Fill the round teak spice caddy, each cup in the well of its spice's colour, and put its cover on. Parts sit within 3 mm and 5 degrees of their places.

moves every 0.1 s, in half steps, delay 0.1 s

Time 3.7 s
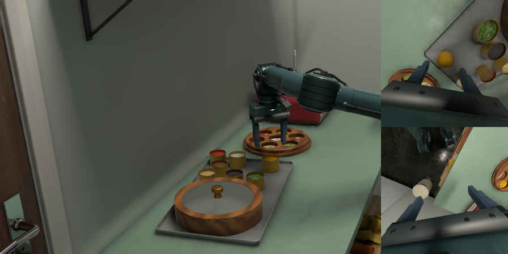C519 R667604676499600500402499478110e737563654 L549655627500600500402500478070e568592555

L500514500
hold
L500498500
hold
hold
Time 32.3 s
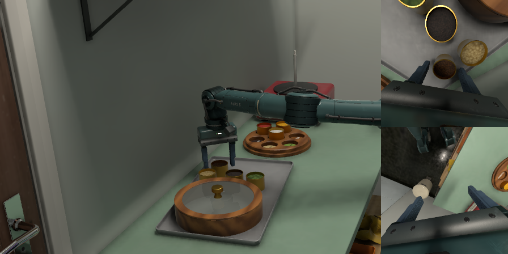C519 R667604676499600500402499478110e737563654 L509668624500600500402500482071e562607570

L499504502
hold
L500500500500500500471
hold
hold
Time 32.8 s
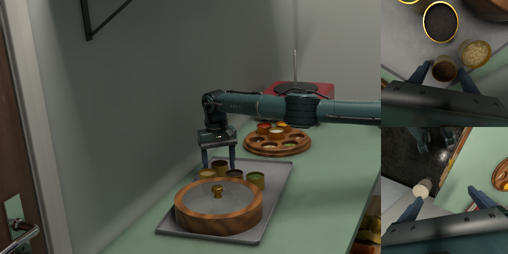C519 R667604676499600500402499478110e737563654 L509669624500600500402500482067e561607571

hold
hold
hold
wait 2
L500492500
L500480500
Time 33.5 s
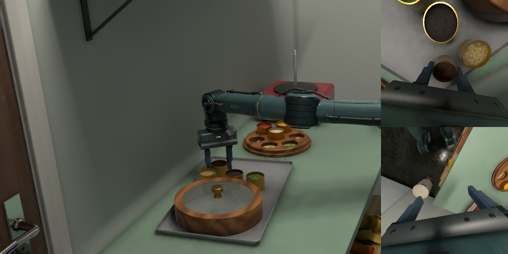C519 R667604676499600500402499478110e737563654 L509669624500600500402500482052e561607570

L500462500
L502448501
L510442507500498500500
L518442516500494500500
L536456528500490500500
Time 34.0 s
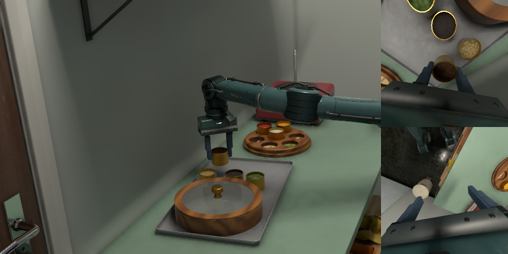C519 R667604676499600500402499478110e737563654 L511657625500600500402500481052e562604570

L553474543500486500500
L567488555501486498500
L575496563501484498500
L575500563500484500500
L577500564500484500500
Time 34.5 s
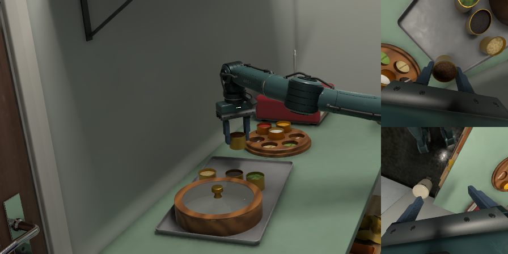C519 R667604676499600500402499478110e737563654 L527652639500600500405500468052e563598572

L580500564501484498500
L580500564501484498500
L577500564501484498500
L579500566501484498500
L577500564500486500500
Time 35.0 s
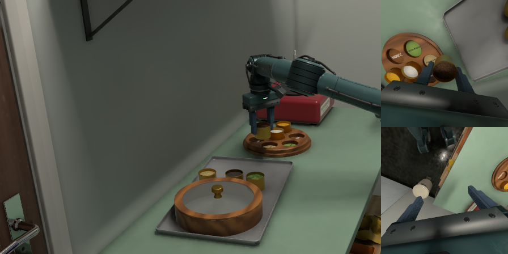C519 R667604676499600500402499478110e737563654 L548653656500600500411500454052e566590582

L577498564502486501500
L580498564503484500500
L576500562501484498500
L570500557501484498500
L560500550500484500500
